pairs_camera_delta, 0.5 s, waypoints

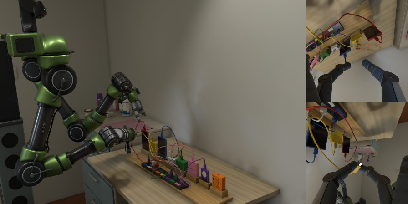R -122 177 1656, 0 19 98, -97 23 -4, 47, tips 0 -8 146, 12 102 130, -12 11 146. L -58 55 1770, 45 81 36, -2 -40 92, 66, tips 0 21 146, 12 -103 128, -12 -21 147. Base. Camera 748, -5 -97 -23

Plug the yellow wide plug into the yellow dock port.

R: position x=+30 y=-82 z=-9 rotation rx=+22.5 ry=+14.4 rz=-11.0 grip=-16 thumb thumb_x=+0 thumb_y=+5 thumb_z=-2 index index_x=+0 index_y=+1 index_z=-3 middle middle_x=+0 middle_y=-8 middle_z=-3 | L: position x=-18 y=-60 z=-88 rotation rx=-0.7 ry=+29.6 rz=+2.4 grip=+1 thumb thumb_x=+0 thumb_y=+0 thumb_z=+0 index index_x=+0 index_y=+0 index_z=+0 middle middle_x=+0 middle_y=+0 middle_z=+0 | base forward=+0 left=+0 turn_left=+0.0
